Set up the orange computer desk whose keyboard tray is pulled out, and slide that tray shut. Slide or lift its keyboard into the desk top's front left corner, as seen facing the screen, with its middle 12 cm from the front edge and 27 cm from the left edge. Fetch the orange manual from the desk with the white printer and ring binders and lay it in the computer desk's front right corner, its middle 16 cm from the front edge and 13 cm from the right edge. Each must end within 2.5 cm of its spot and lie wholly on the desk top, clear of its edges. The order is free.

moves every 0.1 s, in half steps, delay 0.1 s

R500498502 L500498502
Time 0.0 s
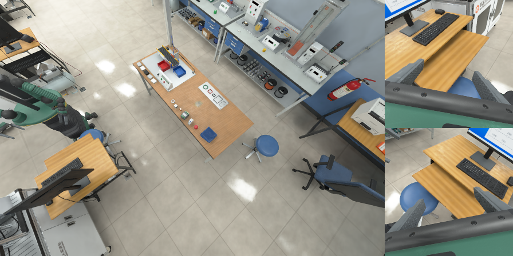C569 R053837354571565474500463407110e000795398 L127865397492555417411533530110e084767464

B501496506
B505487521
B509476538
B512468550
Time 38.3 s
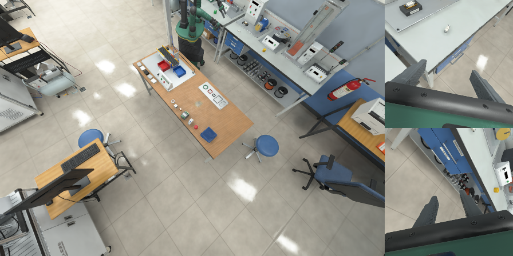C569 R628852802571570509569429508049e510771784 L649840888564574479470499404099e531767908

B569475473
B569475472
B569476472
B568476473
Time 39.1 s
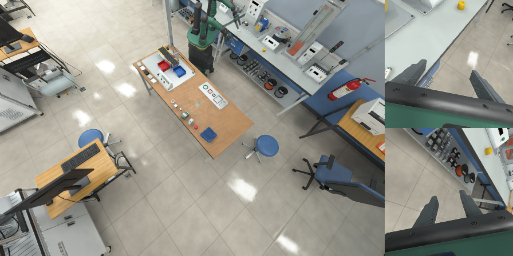C569 R666852741571570496570429496049e547771743 L702840822559574469455499411099e588767862

B561478475
B559479476
B558480477
B556481478
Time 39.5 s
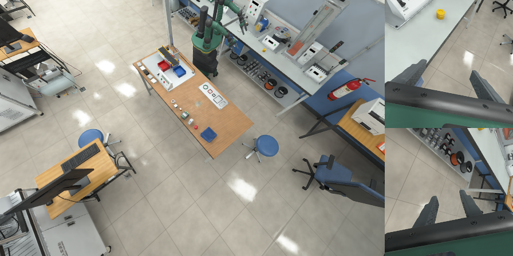C569 R678852715571570492569429491049e561771723 L719840793557574465449499414099e611767838

B553481479
B550482480
B548483481
B545484482
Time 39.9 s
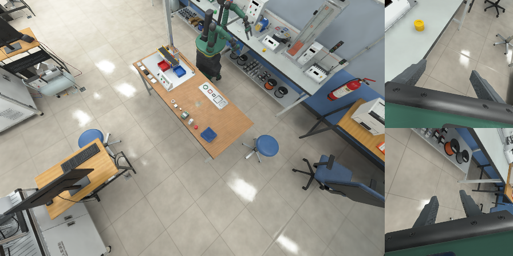C569 R690852685570570486569429486049e572771704 L736840760554574461442499418099e630767816

B542486483
B539487484
B536488486
B532489487
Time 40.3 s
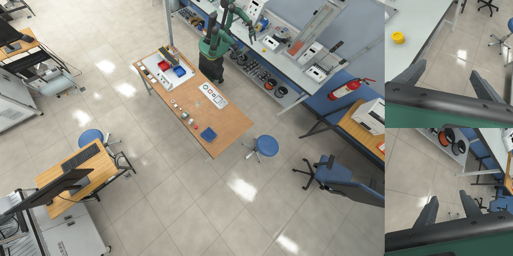C569 R696852663569570483568429482049e579771689 L747840736552574458438499422099e644767797

B529490488
B525491490
B522492491
B518494493
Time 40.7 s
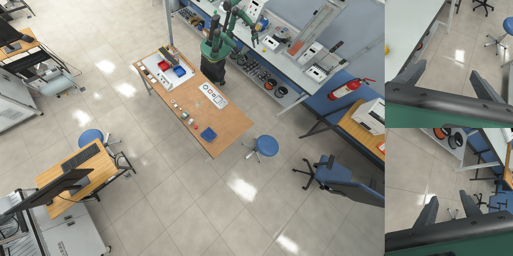C569 R700852650569570480567429480049e584771678 L753840720551574456435499424099e652767784

B515495494
B511496496
B507498497
hold
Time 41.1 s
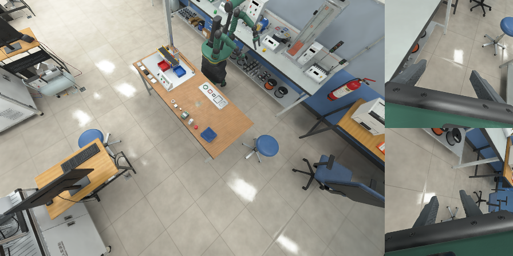C569 R702852640568570479567429479049e587771673 L756840710550574455434499425099e657767777

B502500500
B505499500
B510499499
B515499499
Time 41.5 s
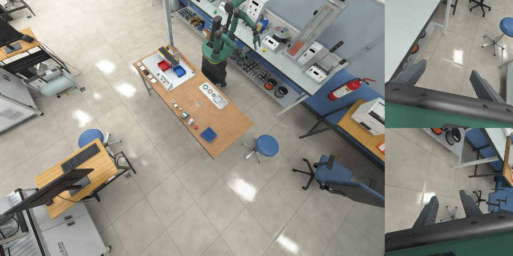C569 R702852640568570478566428479049e588771672 L757840709550574455433499425099e658767776

B520500499
B524499498
B528499498
B532499498
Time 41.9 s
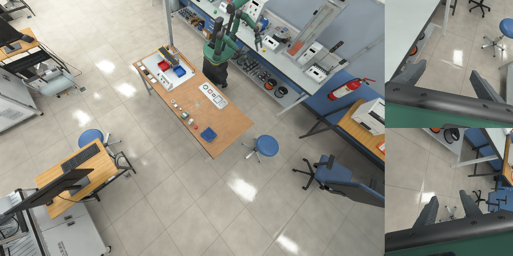C569 R708852633568570478566428478049e594771666 L763840702549574455433499426099e664767770

B537499497
B541498497
B544498497
B548498497
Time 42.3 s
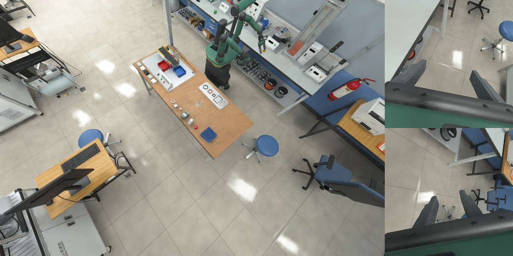C569 R719852621568570477566428478049e605771655 L775840690549574454433499426099e676767758

B552498496
B555498496
B558498496
B560498496
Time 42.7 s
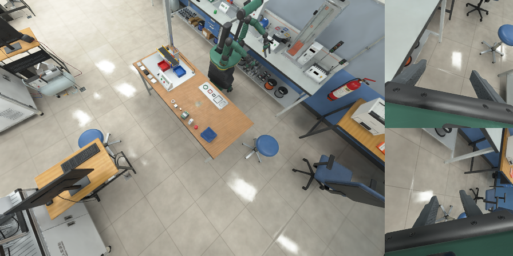C569 R734852604568570477566428477049e620771639 L790840672548574454432499427099e693767741

B563498495
B565497495
B567497495
B569497495
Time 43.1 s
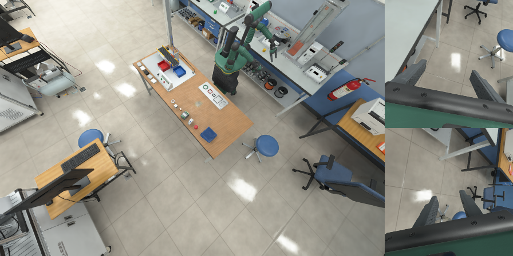C569 R752852583567570476566428476049e639771620 L810840650548574453431499428099e713767721

B571497495
B571497495
B572498495
B573498495
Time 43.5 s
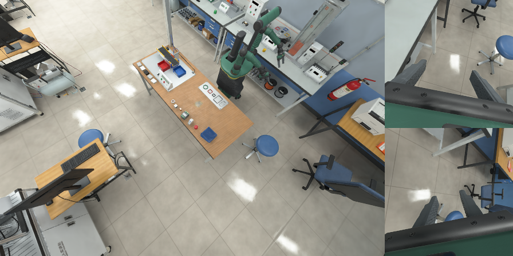C569 R773852559567570475565429475049e660771597 L831840625547574452430499429099e736767697

B573497495
B572497495
B572497495
B572497495
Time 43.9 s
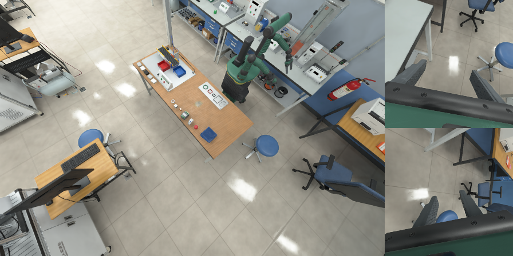C569 R791852537566570474565429474049e681771574 L850840602546574452429499430099e759767673

B571497495
B569497495
B567497495
B566498495
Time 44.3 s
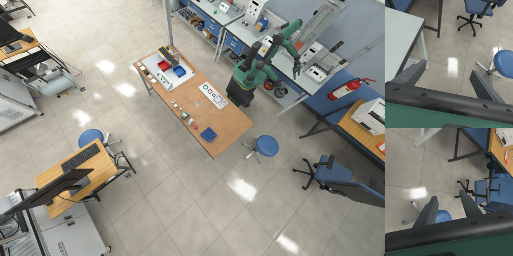C569 R813852509566570473564429473049e701771551 L874840573545574451427499431099e780767649

B564498496
B561498496
B558497496
B555498496
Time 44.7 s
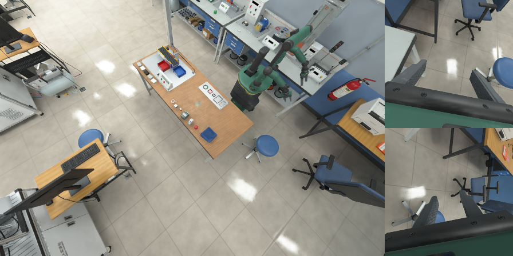C569 R829852489566570472564429472049e719771530 L890840552545574450427499432099e800767627

B552498496
B549498496
B545498497
B541499497
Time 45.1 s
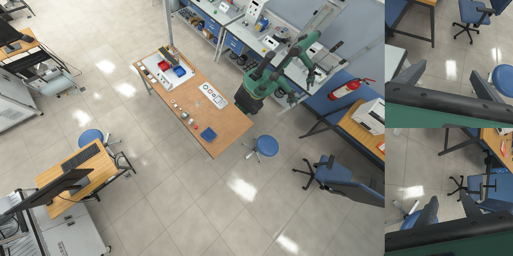C569 R843852469565570471564429471049e734771512 L905840532544574450426499433099e815767608

B538499497
B534499498
B529499498
B524499498
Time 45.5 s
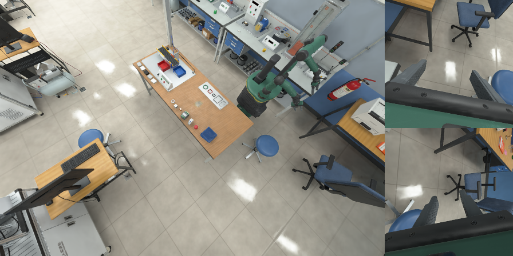C569 R855852453565570470564429471049e744771500 L917840516544574449425499434099e827767594

B520499499
B516499499
B511499499
B506500499
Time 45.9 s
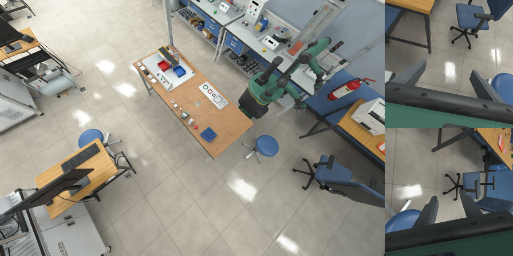C569 R860852446565570470563429470049e750771492 L923840508543574449425499434099e833767587

hold
hold
hold
hold
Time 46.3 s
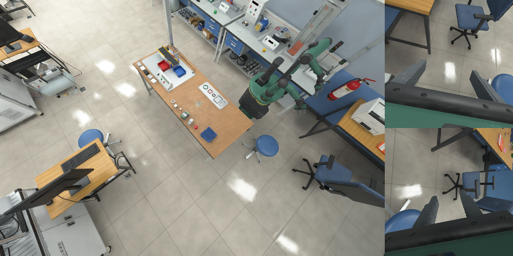C569 R861852445565570470563428470049e751771491 L924840506543574449425499434099e834767586

hold
B501500500
B508503500
B519506499
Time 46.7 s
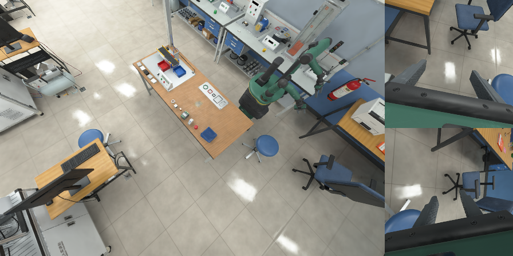C569 R861852445565570470563429470049e751771491 L924840506543574449425499434099e834767586

B530510498
B540514497
B548517497
B554518497
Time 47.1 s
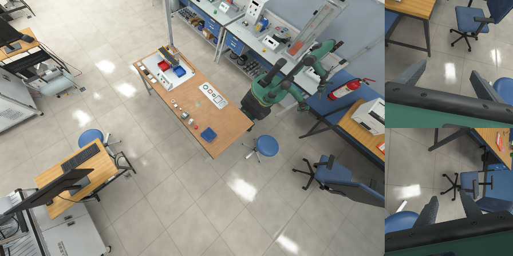C569 R871852438565570470563428470049e762771485 L934839499543574449424499435099e846767579

B558519497
B560519496
B559519496
B556518497
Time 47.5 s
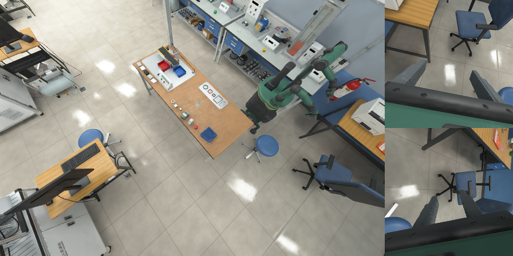C569 R893852423564570469563428469049e784771472 L958840484543574448424499436099e869767565

B550517497
B542515497
B533511498
B523507499
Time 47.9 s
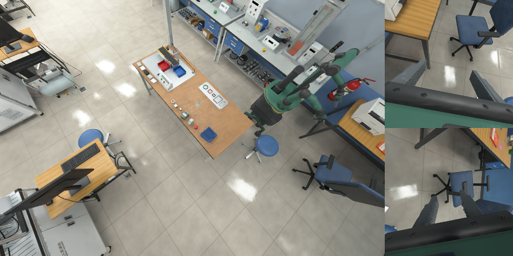C569 R913853410564570468563429468049e804771460 L978840470542575448423499436099e890767552

B512504499
B505502499
B506501500
B512502500
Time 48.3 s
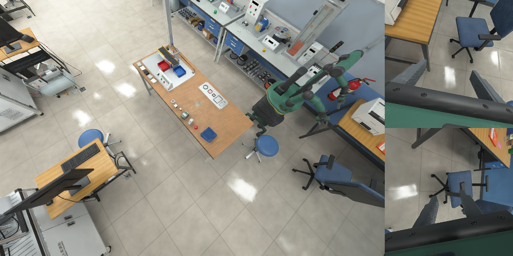C569 R919853406564570468563429468049e810771456 L984840466542575448423499437099e896767548

B519504499
B526506499
B533507499
B538508498
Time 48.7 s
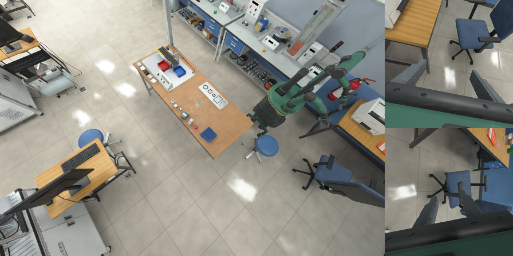C569 R924852401564570468562428468049e816771451 L989840461542574448423499437099e902767543

B543509498
B548510498
B553511497
B557512497
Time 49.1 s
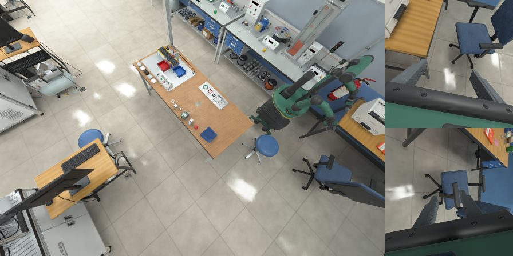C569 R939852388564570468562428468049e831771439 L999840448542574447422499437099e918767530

B560513497
B563513497
B566514497
B568514497
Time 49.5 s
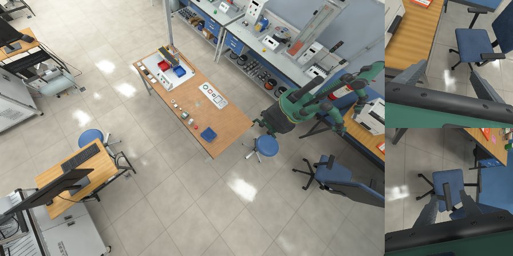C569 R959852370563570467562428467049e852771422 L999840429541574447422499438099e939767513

B569514497
B569514497
B568514497
B568514497
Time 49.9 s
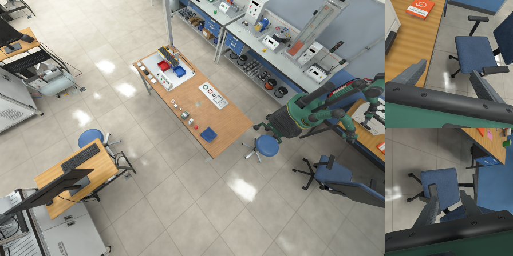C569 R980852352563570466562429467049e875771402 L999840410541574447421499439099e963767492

B567514497
B564514497
B561513497
B559512497
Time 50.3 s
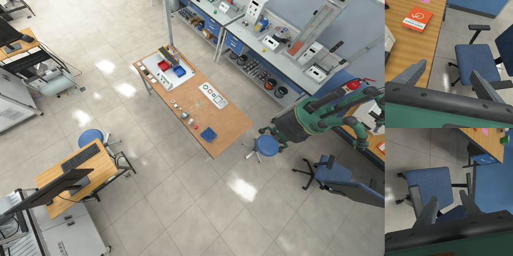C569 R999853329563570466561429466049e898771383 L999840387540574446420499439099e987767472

B555511497
B551511498
B546510498
B541509498
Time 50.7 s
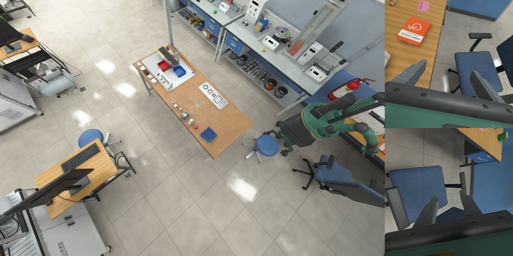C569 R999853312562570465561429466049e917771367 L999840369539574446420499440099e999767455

B535507498
B529506499
B523505499
B517504499
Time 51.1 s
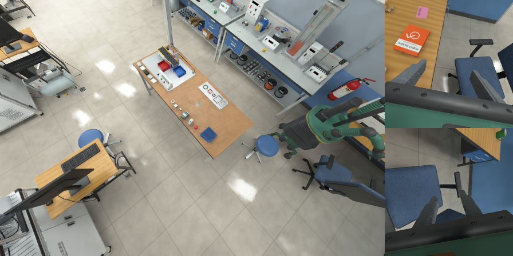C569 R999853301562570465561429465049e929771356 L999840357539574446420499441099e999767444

B510502500
hold
hold
hold
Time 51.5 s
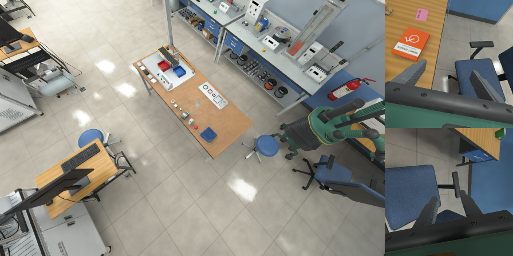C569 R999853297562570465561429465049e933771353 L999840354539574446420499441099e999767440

hold
hold
hold
hold
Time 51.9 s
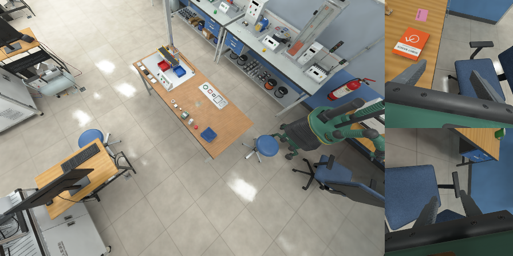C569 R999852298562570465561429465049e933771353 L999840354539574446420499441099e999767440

hold
R504502504 L508502502
R512508505498498498500 L520510499500498500500
R523518511498496494500 L536520496500496500500
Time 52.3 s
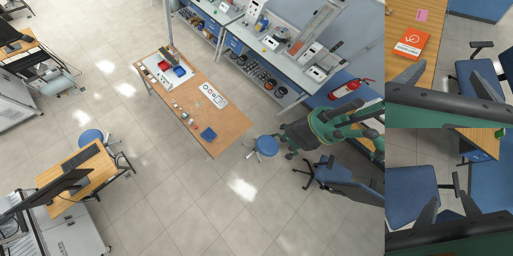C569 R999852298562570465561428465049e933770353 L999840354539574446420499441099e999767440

R531526515498496492500 L548528496500494500500
R533528517498496492500 L552530498502494500500
R531526515498496492500 L550526498500494500500
R527524515498496494500 L546524496500494500500
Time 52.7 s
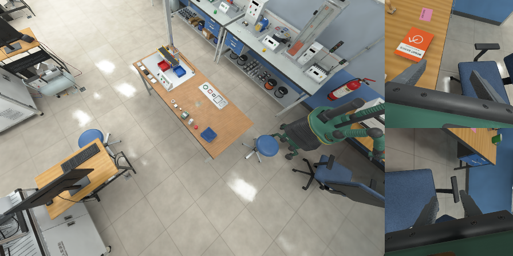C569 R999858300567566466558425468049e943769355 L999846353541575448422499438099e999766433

R527522515496496494500 L546526496500494500500
R531522515496496492500 L548528498500494500500
R533524515496496492500 L550528498500494500500
R533530515498496492500 L554530494502494500500
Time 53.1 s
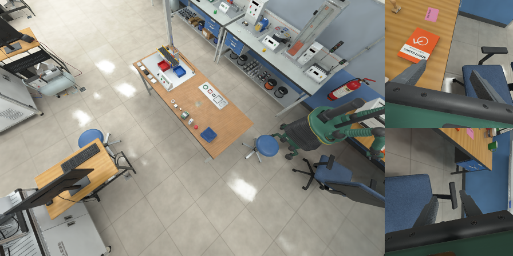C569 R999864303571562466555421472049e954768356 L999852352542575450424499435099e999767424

R539536518496494490500 L566538493502492500500
R547542522495492488500 L578546490500492500500
R551546524495492488500 L584550492500490500500
R553546524495494488500 L586550492500490498500
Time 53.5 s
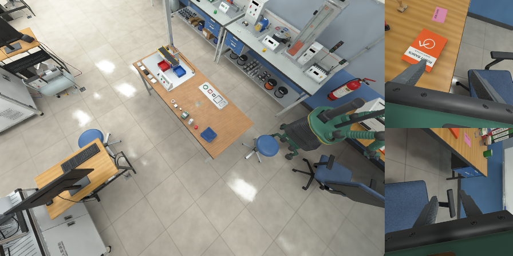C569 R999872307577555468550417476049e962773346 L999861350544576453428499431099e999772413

R551546526495494488500 L584548492500490498500
R551546526493492486500 L584548492502490500500
R551546524493492486500 L584548490502490500500
R551544524495492486500 L584550490500490500500
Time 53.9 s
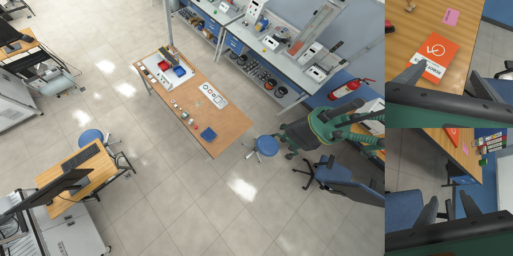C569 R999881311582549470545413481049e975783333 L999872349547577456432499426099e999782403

R549544524495492488500 L582548490500490498500
R549544524495494488500 L576548491500492498500
R551544524495494486500 L564552491500492498500
R551544524495492486500 L552556490
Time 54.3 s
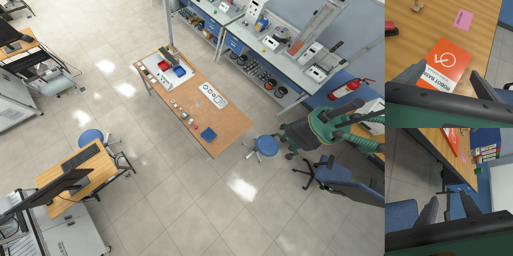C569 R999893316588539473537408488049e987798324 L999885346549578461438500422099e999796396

R549542524495492486500 L536556488500496498500
R547540524495492488500 L524556489
R539536520498494490500 L516550491
R531528517498494490500 L510540494
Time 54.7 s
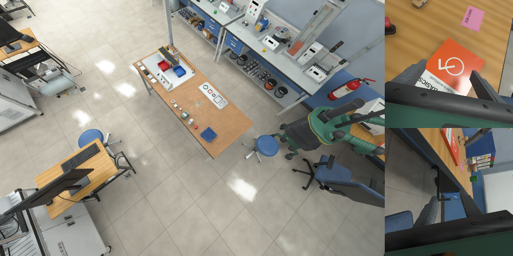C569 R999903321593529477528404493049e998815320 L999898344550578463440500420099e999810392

R521518511 L504526494
R512508505498498496500 L500514496
R504502504 L498502500
hold
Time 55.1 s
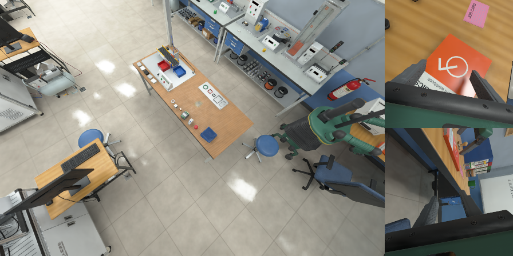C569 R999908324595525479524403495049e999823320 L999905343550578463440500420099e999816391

hold
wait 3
L496494500
R496494498
hold
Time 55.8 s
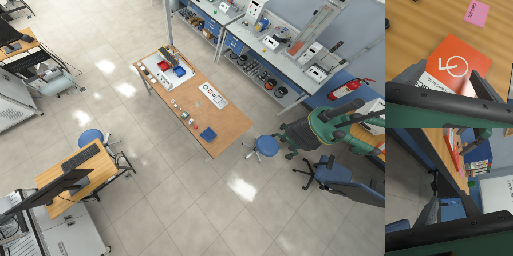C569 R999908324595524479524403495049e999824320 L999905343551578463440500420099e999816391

R498496500
hold
L498498500
L498502500
L496504500
L496506500
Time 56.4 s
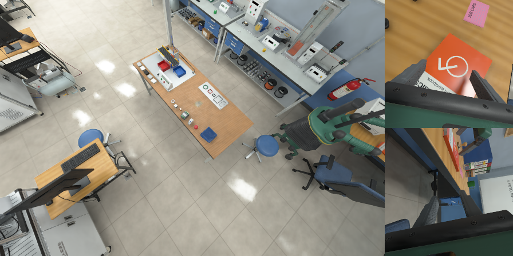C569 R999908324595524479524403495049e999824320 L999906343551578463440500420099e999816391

L496506500
L498506500
L498506500
L496506502
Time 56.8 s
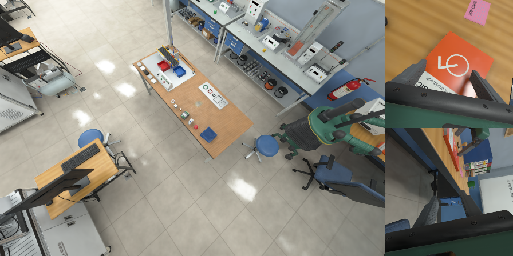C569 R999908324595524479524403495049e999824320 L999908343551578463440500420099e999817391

L496506502
L498506502
L498508500
L498496500
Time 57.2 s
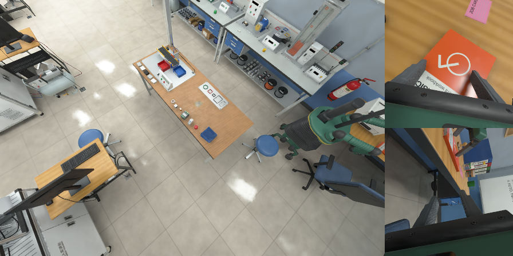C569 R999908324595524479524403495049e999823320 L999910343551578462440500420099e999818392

hold
L498496500
L496496502500500500500
hold
